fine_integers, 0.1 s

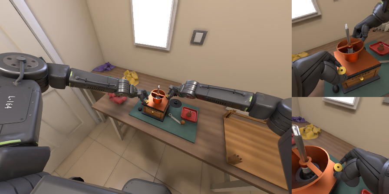R 610 -50 127, 2 43 -90, 100 -7 -1, 10, tips 12 24 104, 13 56 105, 5 37 54, -8 34 49, -18 33 45. L 538 84 128, -10 -41 -91, -98 20 2, 9, tips 14 -25 104, 12 -56 105, 5 -36 54, -8 -34 49, -18 -33 45. Base. Camera 135 15 574, 70 12 -70, 18 -98 0
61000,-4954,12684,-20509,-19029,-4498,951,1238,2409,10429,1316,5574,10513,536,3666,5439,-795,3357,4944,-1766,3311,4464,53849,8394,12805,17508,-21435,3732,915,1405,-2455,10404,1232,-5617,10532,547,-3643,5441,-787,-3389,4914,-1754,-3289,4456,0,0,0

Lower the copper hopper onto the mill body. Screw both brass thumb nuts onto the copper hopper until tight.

61136,-4972,12799,-21894,-17688,-5018,0,1288,2912,10328,1365,5078,10413,534,3664,5379,-804,3367,4917,-1730,3315,4441,54079,8364,12968,16113,-22328,3640,0,1349,-2850,10304,1333,-4961,10382,544,-3691,5359,-839,-3440,4828,-1754,-3389,4384,-5,-8,5
